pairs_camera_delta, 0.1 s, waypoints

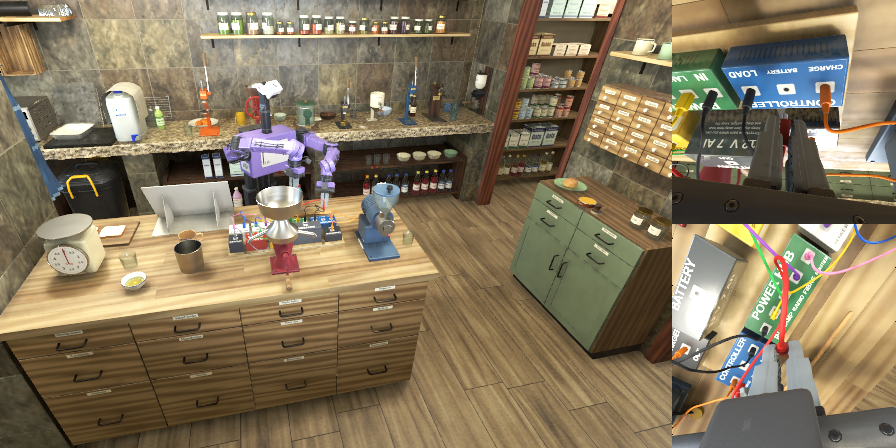R -214 -182 1943, -8 88 46, -81 -33 49, 10. L -64 -103 2044, -9 100 0, 99 9 -9, 10. Base. Camera 1128, 1 -85 -53

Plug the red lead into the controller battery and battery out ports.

R: position x=-3 y=+16 z=-4 rotation rx=-2.4 ry=-6.4 rz=-2.5 grip=-10 | L: position x=-7 y=+22 z=+2 rotation rx=+0.6 ry=+1.6 rz=+1.0 grip=-10 | base forward=+0 left=+0 turn_left=+0.0
